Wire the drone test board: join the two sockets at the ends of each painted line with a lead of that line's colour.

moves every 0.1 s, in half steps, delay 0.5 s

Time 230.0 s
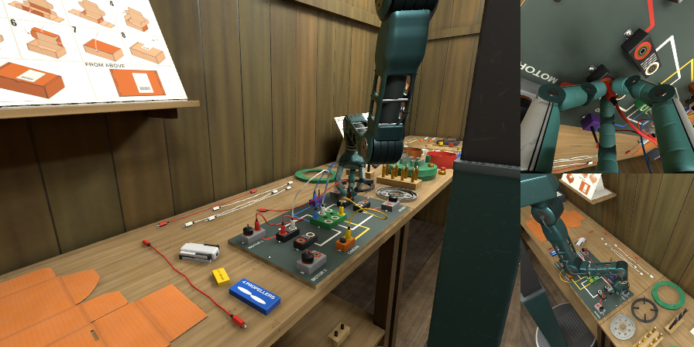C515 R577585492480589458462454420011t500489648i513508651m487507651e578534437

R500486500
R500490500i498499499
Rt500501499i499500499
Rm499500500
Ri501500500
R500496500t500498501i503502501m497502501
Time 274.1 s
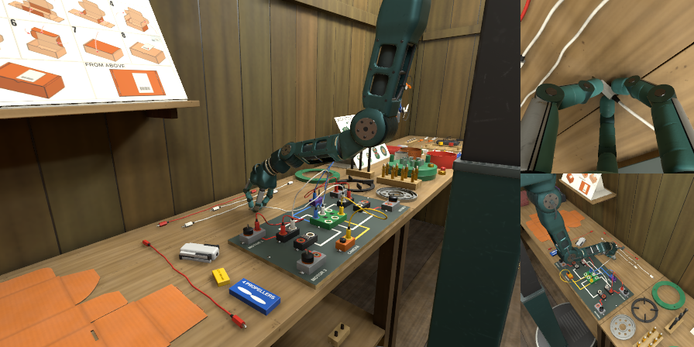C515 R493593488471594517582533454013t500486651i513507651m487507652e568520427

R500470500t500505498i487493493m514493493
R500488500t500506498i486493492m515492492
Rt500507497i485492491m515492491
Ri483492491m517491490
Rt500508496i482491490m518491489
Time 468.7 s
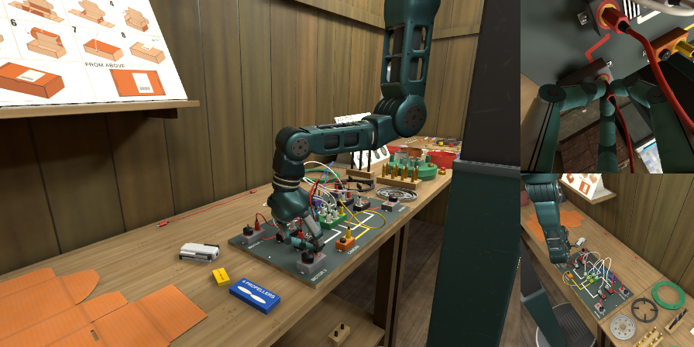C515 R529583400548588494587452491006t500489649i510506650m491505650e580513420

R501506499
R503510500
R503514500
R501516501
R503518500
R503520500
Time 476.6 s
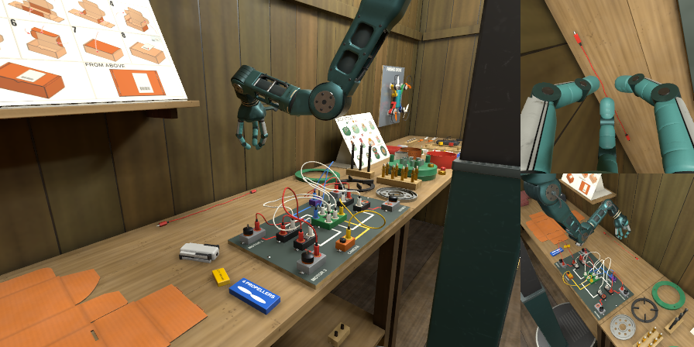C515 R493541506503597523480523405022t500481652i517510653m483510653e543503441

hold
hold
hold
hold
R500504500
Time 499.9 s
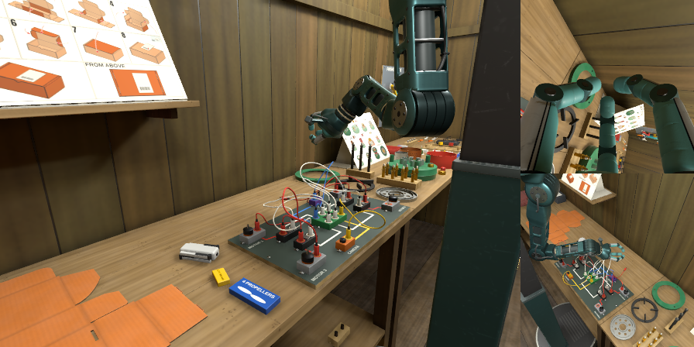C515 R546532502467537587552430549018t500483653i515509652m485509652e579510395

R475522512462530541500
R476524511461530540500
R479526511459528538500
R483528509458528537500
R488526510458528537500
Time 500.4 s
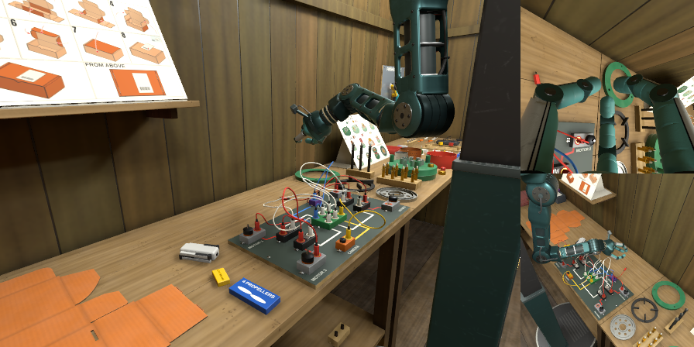C515 R538537505476549584586471542018t500483653i515509652m485509652e581511400

R490528507456528536500
R492530506455530534500
R493534505453530533500
R496550504454528529500
R497570506453522522500
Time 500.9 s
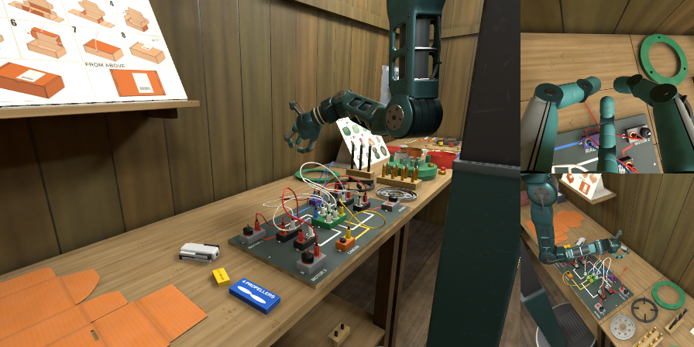C515 R532544508476568569597515519018t500483653i515509652m485509652e580513408

R499602504454516509500
R499622504455508499500
R500610503463504493500
R500580503474502493500
R501542499486502495500
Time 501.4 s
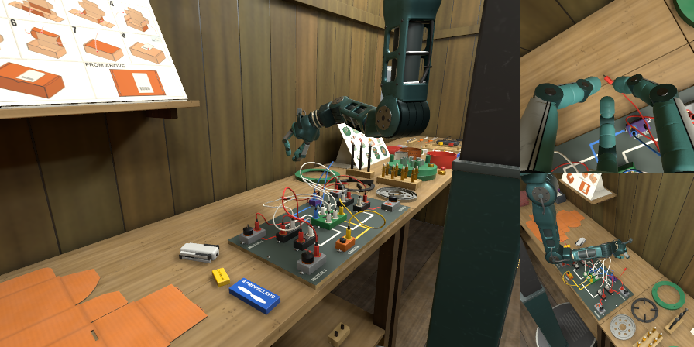C515 R530554509468583545588543482018t500483653i515509652m485509652e578513415

R500514497
hold
hold
R482532511
R467562521
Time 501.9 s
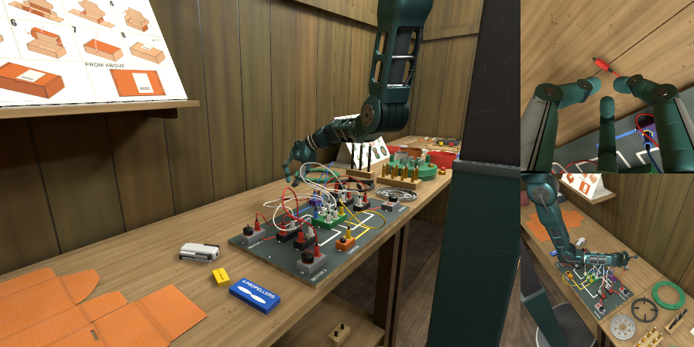C515 R530580509470594516585534461018t500483653i515509652m485509652e575513430

R470560518
R486538509
R496520502
R499512499
R497508500
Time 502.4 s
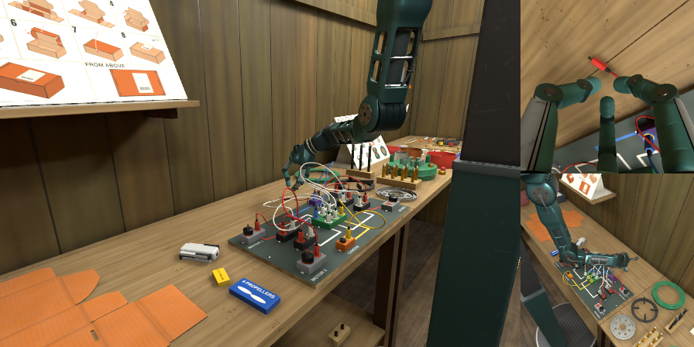C515 R529583509471595514586533460018t500483653i515509652m485509652e574512433

R492508503
R487508505499498499500
R486508506t500502500i498499500m502499500
R489508503t500499500i496498500m504498500
Rt500498501m504498500
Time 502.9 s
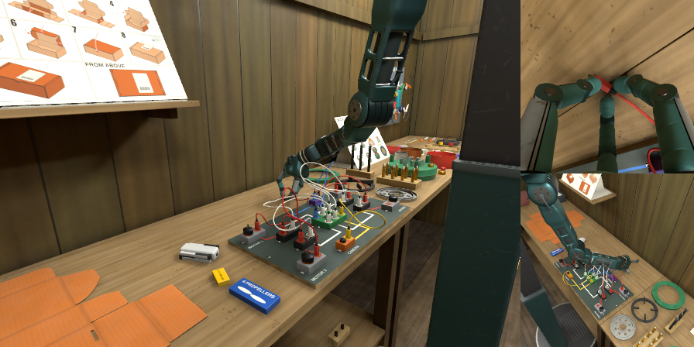C515 R524593512470594514585533460018t500483652i515509652m485509652e571510442

R496506499i496498500m499501500
R494506500t500505498i493496496m507496496
Rt500507497m508495496
R497502500t500508497i493495496m509494496
R499496499i491495495m509494495
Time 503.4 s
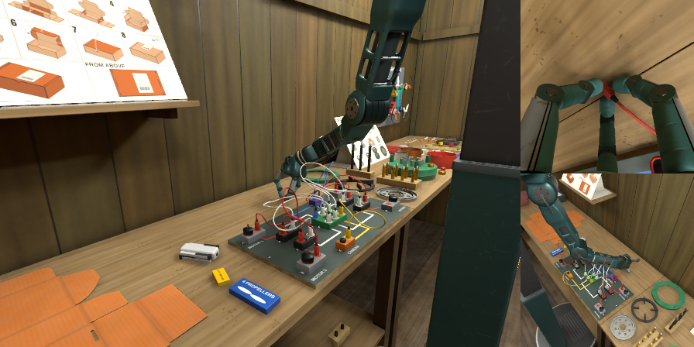C515 R522593513470594514586533460014t500486651i513508652m487508652e570509444

R500488497t500508496i490494494m510493494
R500476497t500509496i489493494m511493494
R501464499i488493493m512492493
R500454500t500507496i487492492m513491492
R501456499t500508496i486491492m514491491
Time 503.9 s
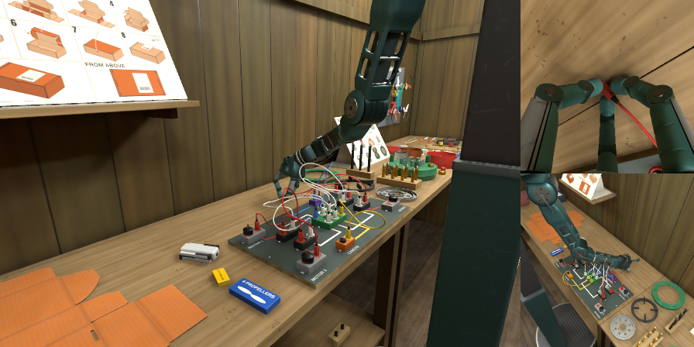C515 R521593514471595514586533460011t500485651i512507652m488507652e569509445

R500470500t500509495i485491491m515490490
Ri485490490m516490490
Rt500510494i484490489m517489489
Rt500511494i483489489m518489488
Ri482489488m519488487
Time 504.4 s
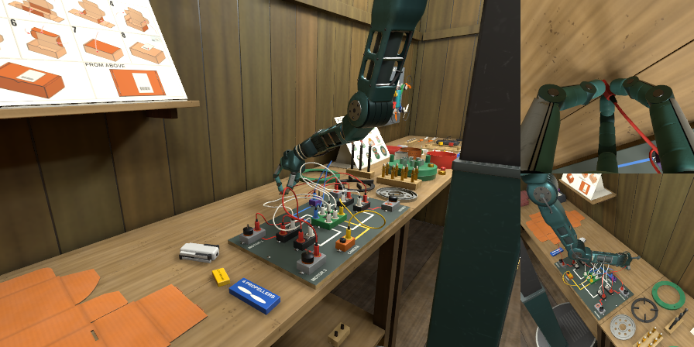C515 R521586513471595514586532460009t500488650i511506651m489506651e571510440

Rt500512494i481489488m520488487
R500492500499502499500t500513493i480488487m521487486
R500478500497504497500i479488486m521487485
R500460500496508496500t500514492i478487485m522486484
R501442499491512495500t500515491i477487484m523486483
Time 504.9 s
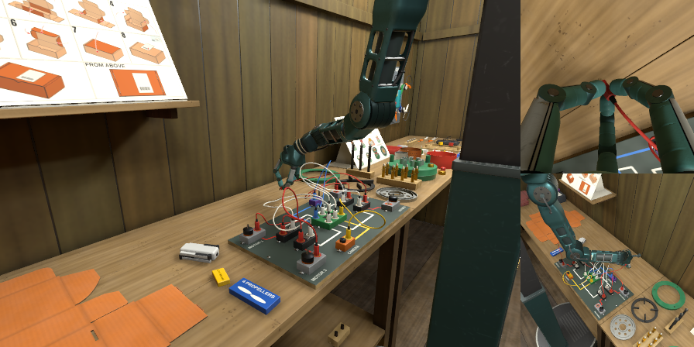C515 R521583513471595514586532460008t500489650i511506651m489506651e571511439

R506428497490516493500t500516491i477486483m524485482
R514416494488518492500t500516490i476486482m525485481
R526410489485520489500t500517490i475485481m526484480
R540406483483522489500t500517489i474485480m527484479
R556412478483524489500t500518488i473484479m527483478
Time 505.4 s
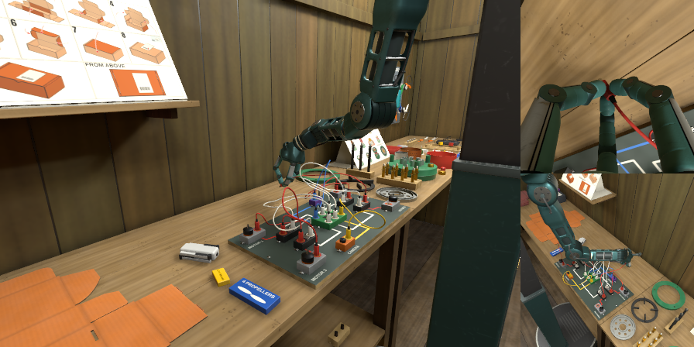C515 R521579513473595513585530457007t500489650i510506651m489506651e571511437

R571420476483524489500t500519488i472484478m528483477
R584434477483522489500t500519488i472484477m529483476
R595446479483520489500t500520487i471483476m530482475
R603458480484520488500i470483475m531482474
R605468480484520488500t500521486i469483474m531481473
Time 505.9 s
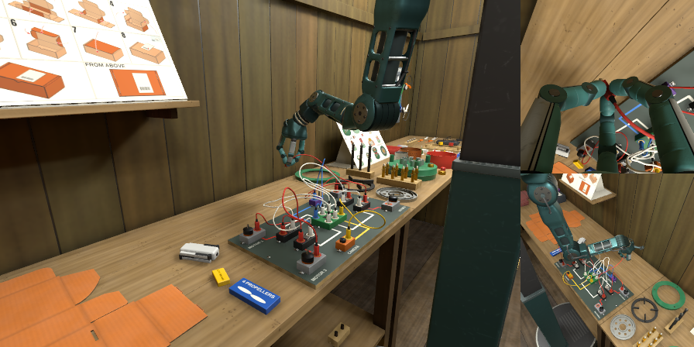C515 R527557511481598506579519441006t500490650i510506651m490506651e572512435

R607474479484520488500
R607478476483520489500t500522485i468482472m533481471
R606482470483520489500t500523484i467481471m533480470
R606490465484520488500i466481470m534480469
R603500459484522488500t500524483i466481469m535480468
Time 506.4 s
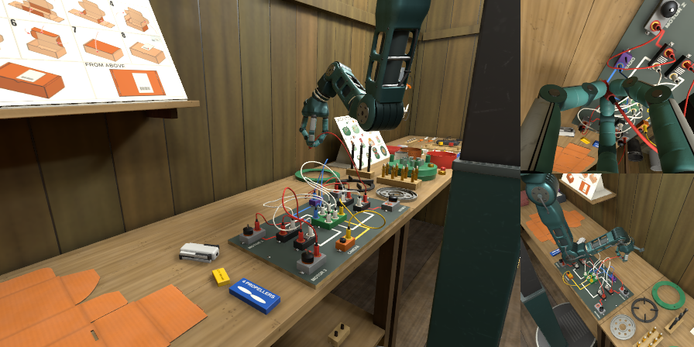C515 R549541505490599495567503425006t500490649i510506651m490506651e575512435

R597514451481522488500i465481468m535479467
R590530444481522488500
R583546440482522487500
R571560438482524487500
R560572441482524487500
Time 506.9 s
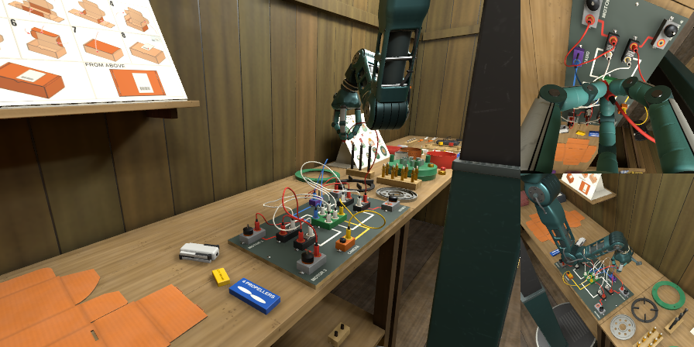C515 R576535497497598483551487415006t500490649i510506651m490506651e579512437

R542586452482524487500
R523598467482524487500
R508608480484520488500
R501612493490514491500
R499600499494508495500
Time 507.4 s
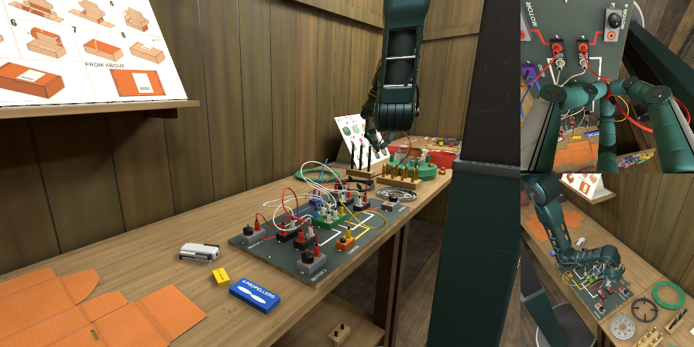C515 R598544483502595468530469410005t500490649i510506651m490506651e581513430

R499578499
R500548500501502499500i465481467m536480466
R500522500
Ri465481467
Ri465481468
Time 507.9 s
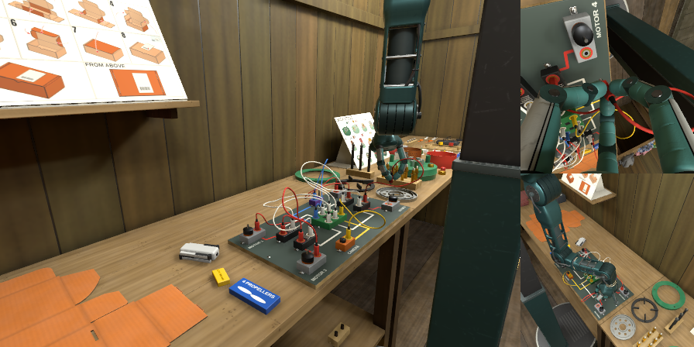C515 R604569474503589454509454412005t500490649i510506651m490506651e579513424

Ri465481468
Ri465481468
R500500500i465481468
R501504501499500501500i465481468
R502510504497500503500i465481468
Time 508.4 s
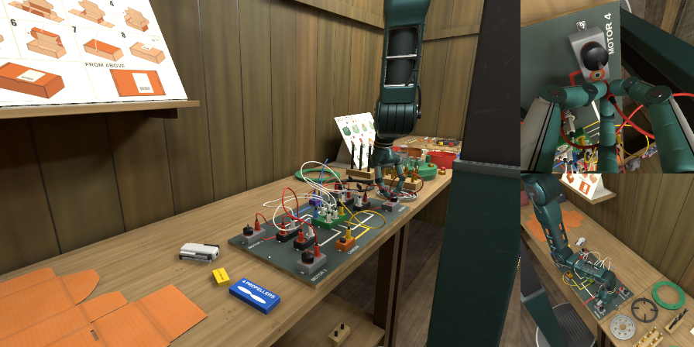C515 R604581474503588453506453412005t500490649i510506650m490506651e579513425

R502510504i464481468
R500508503i464481468
R500508500i464481468m536480466
R500508500i464482468m536480466
Ri464482468m536480466
Ri464482468m536480466
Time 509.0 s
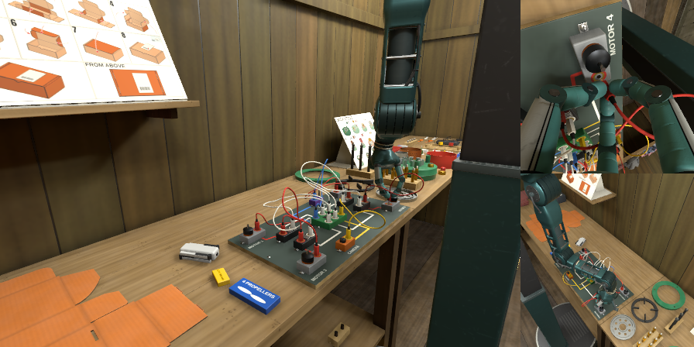C515 R604582475502588452507452413005t500490649i510506651m490506651e580513426

Ri464482468m536480466
Ri464482468m536480466
R499502499i464482468m536480466
R499506499i464482468m536480466
R500510497i464482468m536480466
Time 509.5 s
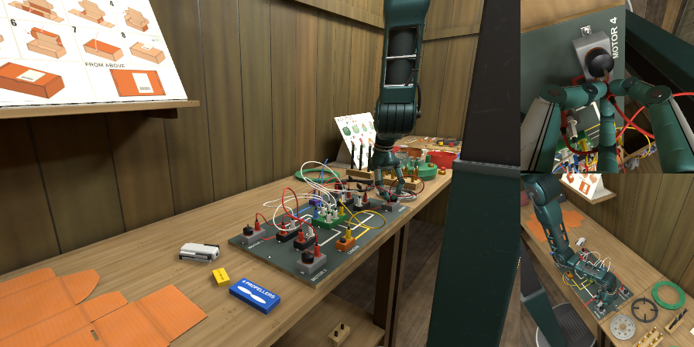C515 R604583475502588452507452413005t500490649i510506651m490506651e580513427

R501512499i464482468m536480466
R500516497i464482468m536480466
R500518497i464482468m536480466
R498518496i464482468m536480466
R500520494
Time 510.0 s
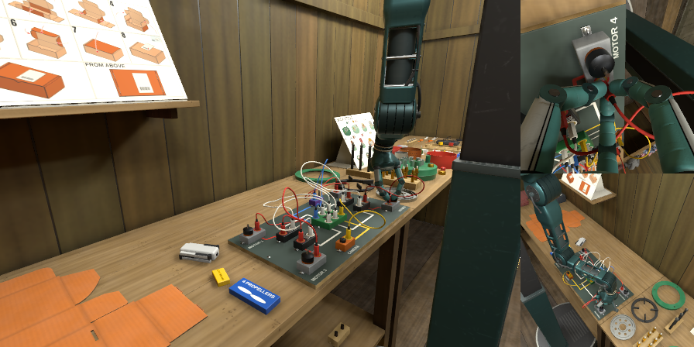C515 R604584475502588452507452413005t500490649i510506650m490506651e580513426

R501522493
R501522493
hold
hold
hold
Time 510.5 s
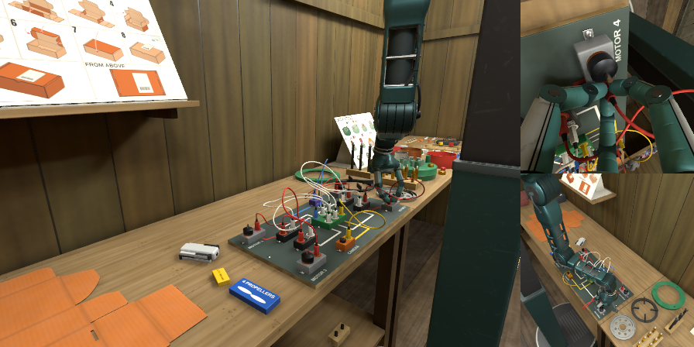C515 R604585475502588452507452412005t500491648i510506650m490506650e580513427

R500510497
R500504500
R500500500
R500498500m535480468
Rt500516491i473484478m528484478
Rt500501500i490494494m510494494
Rt500491504i504503501m496502501
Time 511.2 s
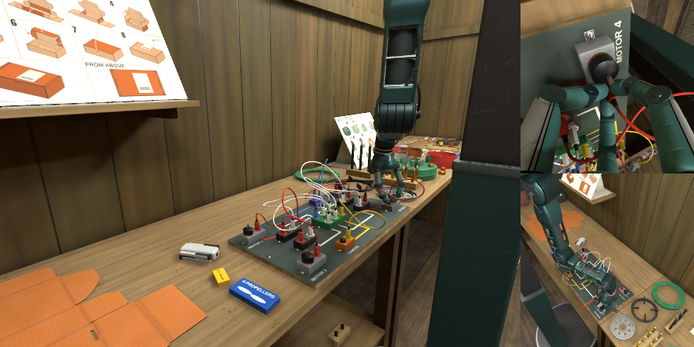C515 R604586475502588453507453412004t500492647i510506650m490506651e580513427

Rt500490504i506504501m494503501
Rt500490504i507504501m494504501
Rt500490504i504502501
Rt500489504m499501500
R500500500t500489504i499500500
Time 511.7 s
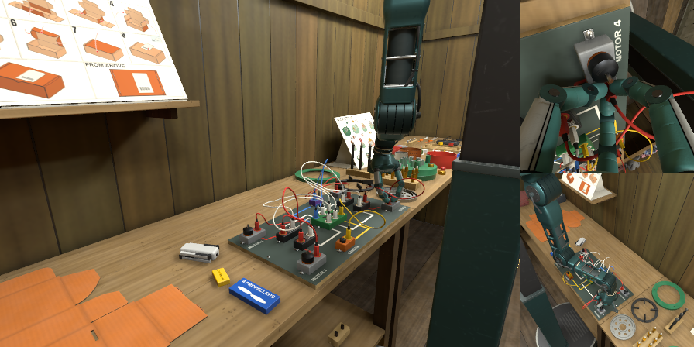C515 R604585475502588452507452412006t500491649i510506651m489506651e580513427

R499498501t500488505
R499494501t500488504
R499490501t500489504
R500488500
hold
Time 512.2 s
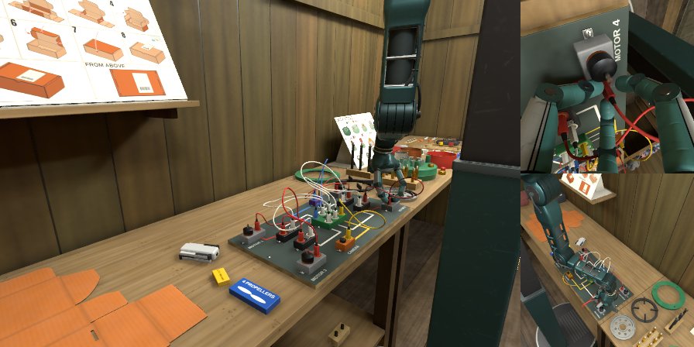C515 R604585475502588452507452412020t500486650i517510652m483510652e580513427

Rt500498501
R500500500t500503499
Rt500504499
R500496503t500502498i503502500m497501500
R500482508i504502500m497502500
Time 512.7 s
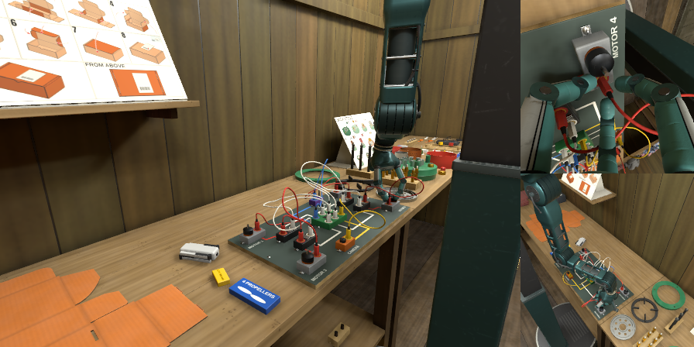C515 R604583475502588452507452412026t500476654i516509652m483510652e580513426

R502464515t500500499i503502500m498501500
R505444527t500498499i503502500m497502500
R507430537
R507416545t500495500i504503500m495503500
R509406546t500497500i503502500m497502500
R509396541t500493500i507504500m493504500
